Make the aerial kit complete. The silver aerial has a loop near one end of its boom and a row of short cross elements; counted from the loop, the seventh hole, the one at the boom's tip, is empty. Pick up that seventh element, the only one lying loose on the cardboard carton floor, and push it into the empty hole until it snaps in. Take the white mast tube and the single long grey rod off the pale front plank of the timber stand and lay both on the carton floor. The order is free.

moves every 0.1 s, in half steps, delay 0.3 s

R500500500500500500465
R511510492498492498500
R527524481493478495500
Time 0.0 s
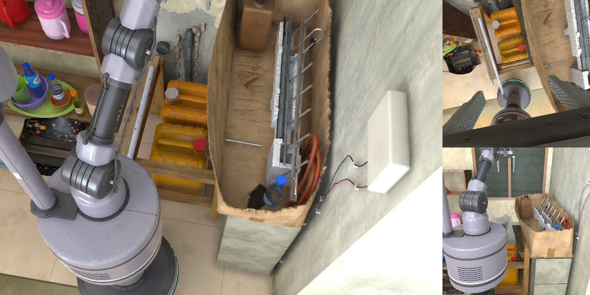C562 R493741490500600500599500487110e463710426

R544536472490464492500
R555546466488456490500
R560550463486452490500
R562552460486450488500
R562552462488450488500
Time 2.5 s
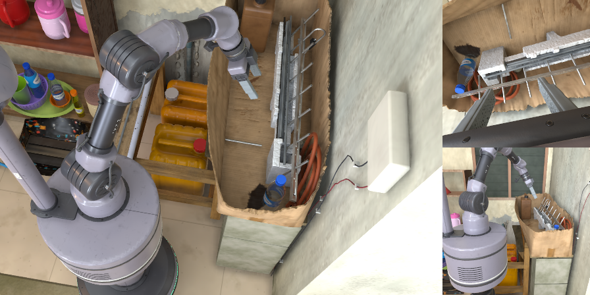C562 R548788458547588494512500599075e467699405

R500546500e500544500
R500554500e503544504
R500548500e502542502
R500540500e500540500
R500538500e500540500
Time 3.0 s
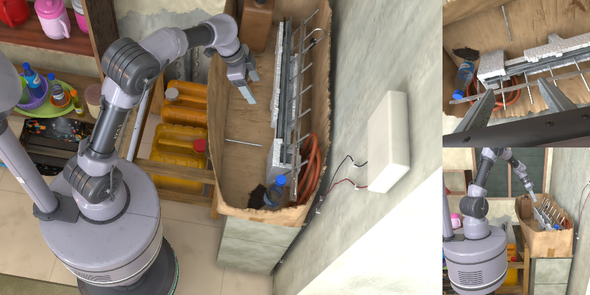C562 R548798458547588494513500599075e468708406

R500540500e500540500
R500538500e500540500
R500528500e498538498
R500514500e497526496
hold
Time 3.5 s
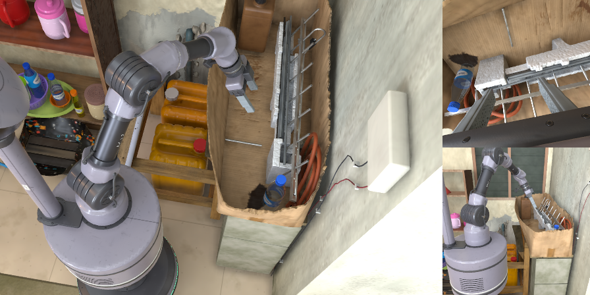C562 R548809458547588494513500599075e468719406

hold
hold
hold
R480524502502500510465
R462550505501500518500
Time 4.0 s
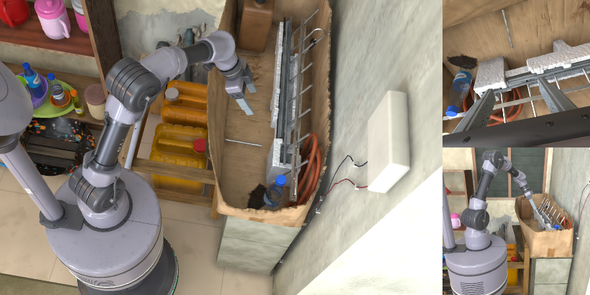C562 R548810458547588494513500599075e467722405

R452570507502500524500
R450582507505500528500
R460590505504500524500
R474596503504500520500
R492598501502500512500
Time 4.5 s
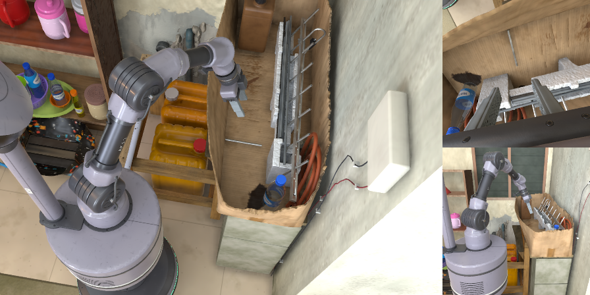C562 R538824459532595496513500599040e470724408

R508596499501498506500
R516596497
R522592498
R518576499502500500500
R514556498
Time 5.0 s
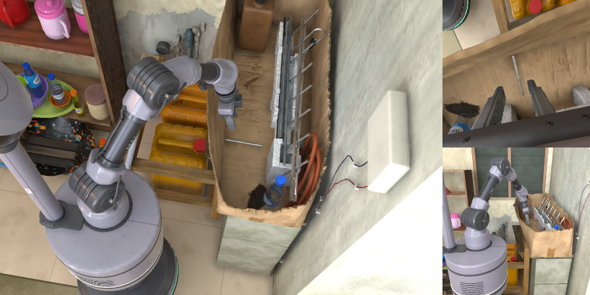C562 R537851459522597496512501599040e480734416

R508530499
hold
hold
hold
R506522501500500500486
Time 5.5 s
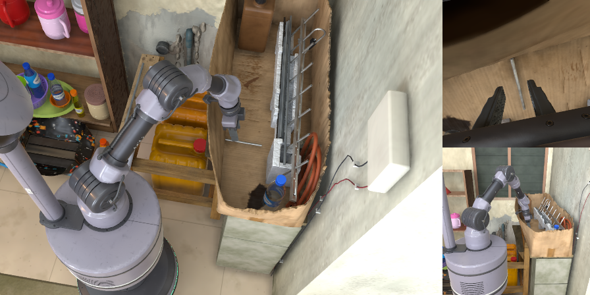C562 R540863459522597497512500599040e485741420

R510542500
R510546500
R510540500
R508534501502500498500
R506528501
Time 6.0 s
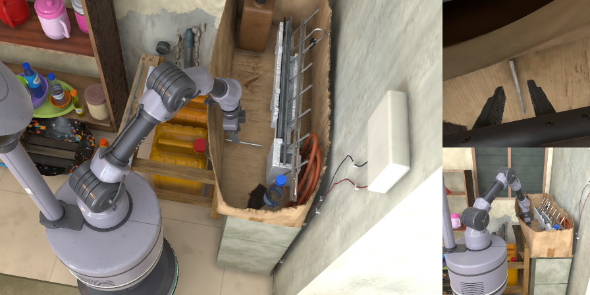C562 R542870459522598497512501599040e488745422

R504522499
R504520499
R504512499
hold
hold
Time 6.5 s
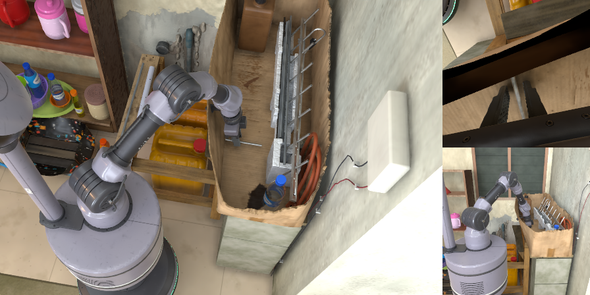C562 R543878459523597497512500599026e491750424

hold
R500498500500500500474
hold
hold
hold
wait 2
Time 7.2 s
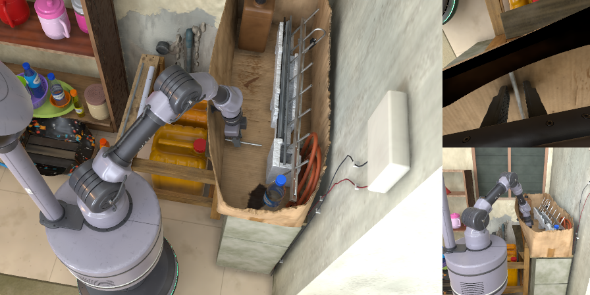C562 R544878458522597497512500599020e491750424

hold
hold
R498468500
R496434501
R494408499
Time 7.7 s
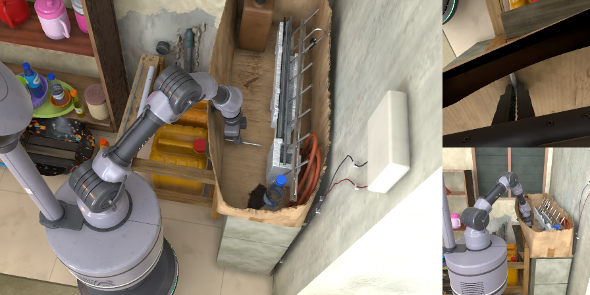C562 R544877458523597497512500599006e491750424

R492398501
R492392501
R494390499500506500500
R504392489504520499500
R512400477508534497500
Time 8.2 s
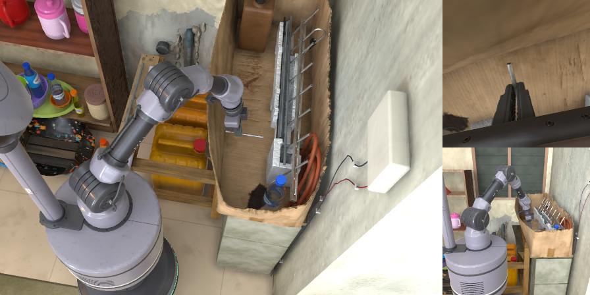C562 R542857459523597498512499599006e483736417

R522420466513550492500
R531440458514564489500
R537452455516568489500
R537456455516568489500
R534458453516568489500
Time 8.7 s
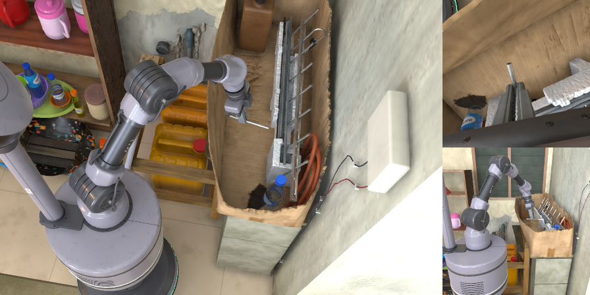C562 R546830452527596498547488588006e476726406

R534458453516568489500
R535458455516568489500
R534458453516568489500
R534460453516568487500
R534462453518568487500
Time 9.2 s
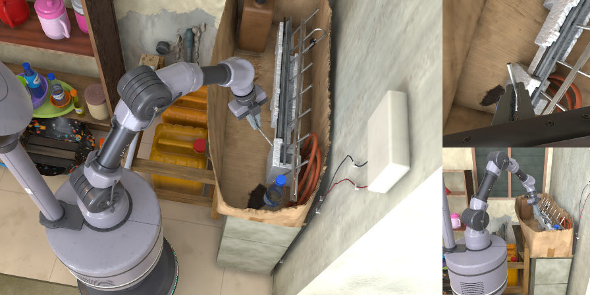C562 R555819441534594495585472545006e474722399

R534466453518566487500
R534470453520566486500
R536476451521566484500
R536480451523564482500
R538484451525562481500
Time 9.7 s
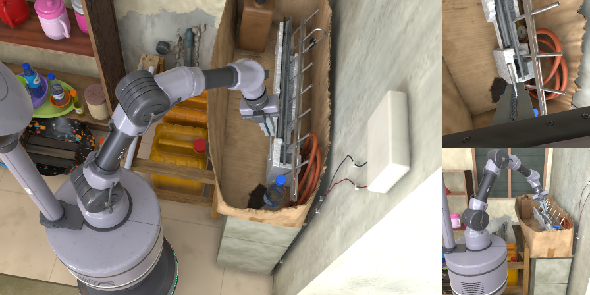C562 R565808427539591487587459474006e474721395

R536488451527562479500
R537490449527562479500
R537490449527562479500
R537492449527562479500
R536492449524562477500
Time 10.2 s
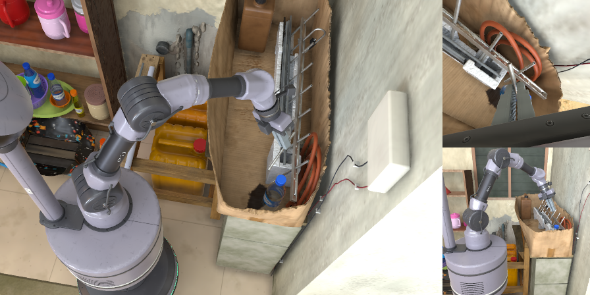C562 R575804413546587484548460422006e475721391

R536496449525560479500
R534502451523556480500
R533514456520546484500
R526518465514534487500
R515514481507518493500
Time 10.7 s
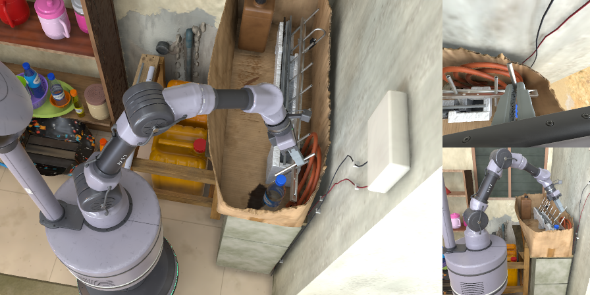C562 R584803400551583478496477403006e479722388

R505506493
R500500500
hold
hold
hold
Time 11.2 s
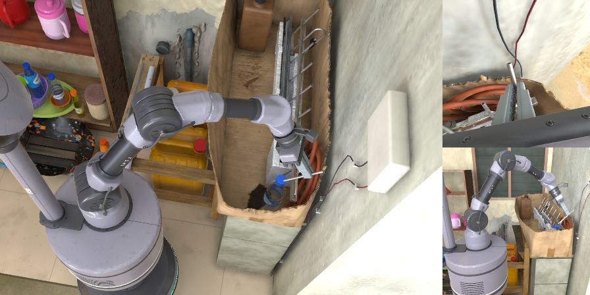C562 R589806394552581474474486405006e482724388

R506504497493498497500
R511508496489494494500
R516510499484492493500
R516510499484492493500
R516510497482492493500
R515508495482492493500
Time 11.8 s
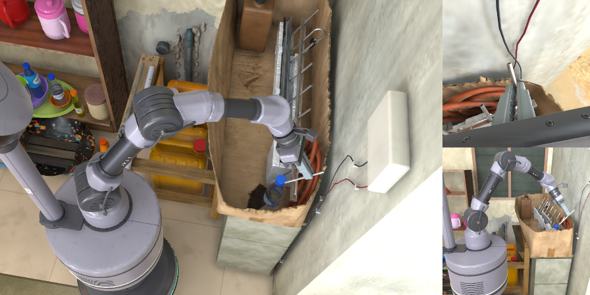C562 R591807394555578470477480405006e483725389

R516508497484492493500
R514510498486492492500
R511512496489494496500
R508514497493496497500
R504510497
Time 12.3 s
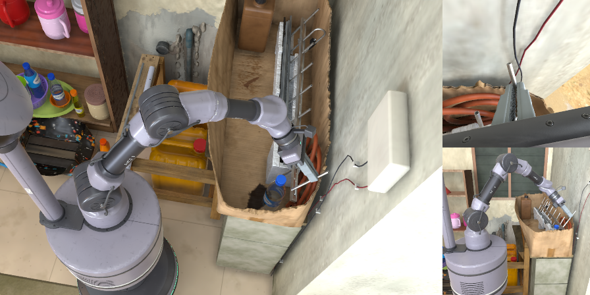C562 R595809393562570464482468407006e486727392

hold
hold
hold
R500502500
R500506500498500500500
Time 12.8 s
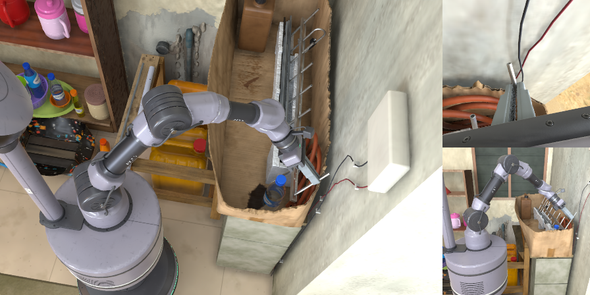C562 R596812392564567463483465408006e487728392

hold
R502504502502500498500
R497502496507502493500
R492500491512502490500
R493498493509502492500
hold
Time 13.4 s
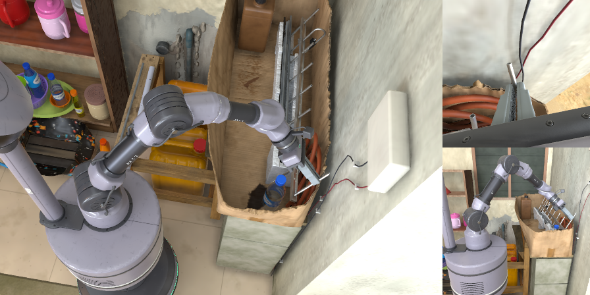C562 R596813392565566463483465408006e487728392

hold
R500500500
R498500498502500498500
R492498491510502490500
R485496482521506480500
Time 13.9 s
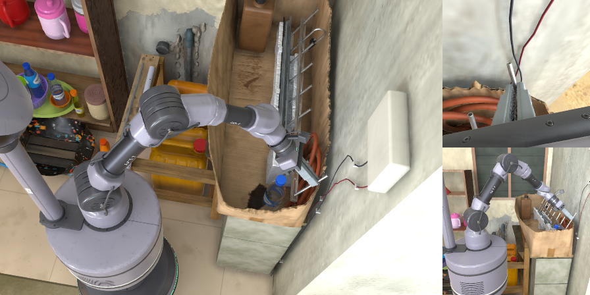C562 R595813391567565465480471406006e486726391

R480500479524508477500
R479506484519508480500
R480520491510506490500
R484532499
R484538503
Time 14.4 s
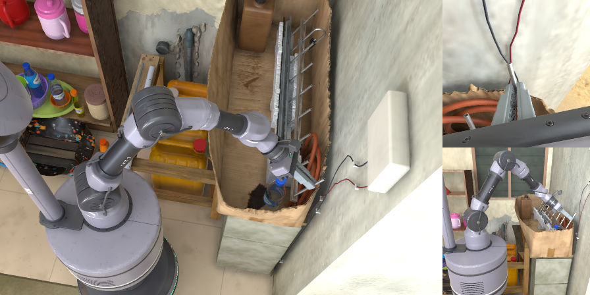C562 R592812388575560471473488404007e481723387

R482540501
R484536501502500500500
R486534502
R490526502
R492518501
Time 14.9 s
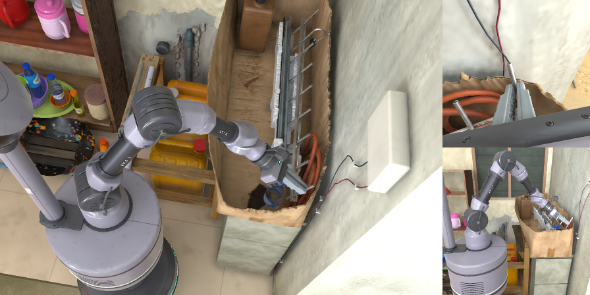C562 R587822388576559472471492405007e483724389

R494512501
R496508501
R498506500
hold
hold
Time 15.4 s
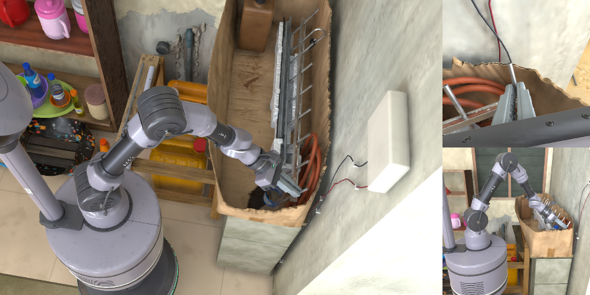C562 R585827388576559472471492405007e485725390

hold
R500502500500500500511
hold
hold
hold
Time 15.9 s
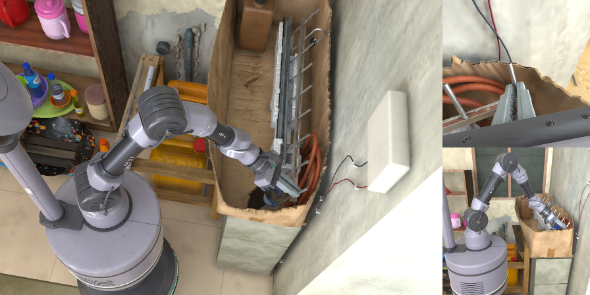C562 R585827388576558472471492405007e485726390

hold
hold
R496494501
R489482504
R484474501488494502500
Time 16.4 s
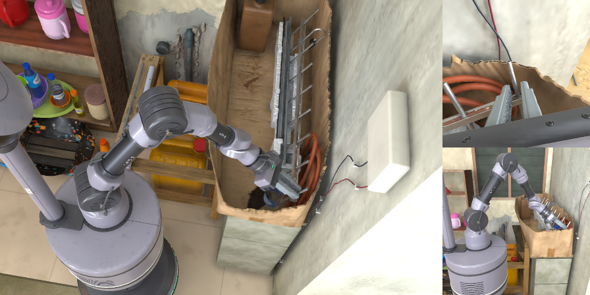C562 R585827388576558472471492405018e485726390

R486470488467482508500
R493478481444468514500
R497490482420456518500
R500498488406448519500
R501502494404446519500
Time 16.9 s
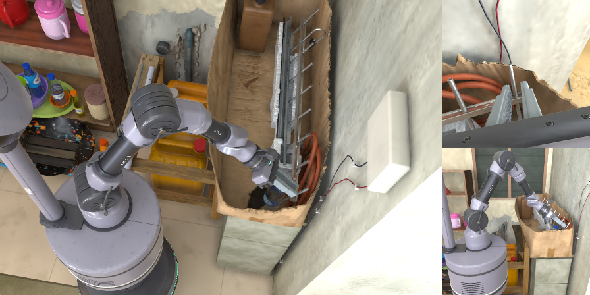C562 R582822387577556470481475405018e480723389

R502502498404448519500
R502502502402448520500
R501502506412450518528
R497506509426458515500
R499506508449472511540
